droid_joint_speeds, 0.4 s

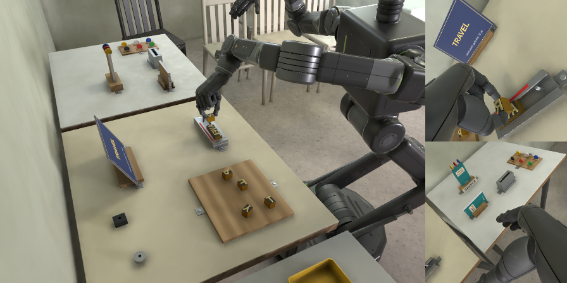R joints 12 68 49 130 -95 102 -86, 366 -382 290, 40 63 -66, 68 -69 -25, 96, tips 15 -12 123, 21 106 124, 4 106 125, -13 107 122, -28 104 102. L joints 109 -1 -109 78 70 -90 90, 549 -19 82, -8 26 -96, -97 -26 1, 11, tips 15 -30 124, 15 -65 125, 7 -46 62, -10 -43 56, -22 -42 51. Torso joints 218. Base. Camera 665 871 694, -11 -77 -63, -99 14 0

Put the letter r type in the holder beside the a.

[0.01, 0.01, 0.01, 0.00, 0.01, 0.00, 0.00, 0.00, 0.000, 0.000, 0.000, 0.000, 0.000, 0.000, 0.000, 0.000, 0.000, 0.000, 0.000, 0.000, 0.000, 0.000, 0.000, -0.18, -0.09, 0.13, -0.17, -0.16, -0.11, -0.01, 1.00, 0.000, 0.000, 0.000, 0.000, 0.000, 0.000, 0.000, 0.000, 0.000, 0.000, 0.000, 0.000, 0.000, 0.000, 0.000, -0.002, 0.000, 0.000, 0.000]
